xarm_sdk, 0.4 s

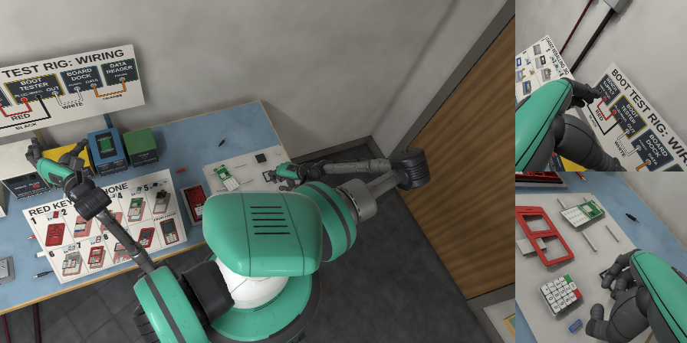R 299 -367 30, -3 14 -99, 94 33 2, 13, tips 18 27 107, 18 66 108, 6 43 74, -10 40 66, -21 39 60. L 540 239 460, 86 -44 -26, -47 -88 -4, 96, tips 15 12 123, 21 -106 124, 4 -106 125, -13 -107 122, -28 -104 102. Base. Camera -147 215 1326, 36 -36 -86, -56 -82 11
right.set_servo_cartesian([299.5, -366.9, 29.8, 179.0, -8.0, 109.6])
right.set_gripper_position(112)
right.move_thumb(17.7, 27.1, 106.7)
right.move_index(17.6, 66.2, 108.0)
right.move_middle(6.3, 43.2, 74.4)
right.move_ring(-9.8, 40.5, 66.4)
right.move_little(-21.4, 39.3, 59.8)
left.set_servo_cartesian([540.1, 238.9, 459.9, -171.8, -74.5, -35.8])
left.set_gripper_position(850)
left.move_thumb(15.1, 12.0, 123.1)
left.move_index(21.1, -105.6, 124.2)
left.move_middle(4.0, -106.2, 125.3)
left.move_ring(-12.6, -106.9, 121.5)
left.move_little(-28.1, -104.4, 102.2)
base.move(0.0, 0.0, 0.0)

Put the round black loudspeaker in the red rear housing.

right.set_servo_cartesian([296.8, -381.3, 19.1, 179.2, -7.9, 107.2])
right.move_middle(6.3, 43.3, 74.6)
right.move_ring(-9.8, 40.5, 66.5)
right.move_little(-21.2, 39.3, 59.9)
left.set_servo_cartesian([540.7, 239.0, 459.9, -171.8, -74.4, -35.7])
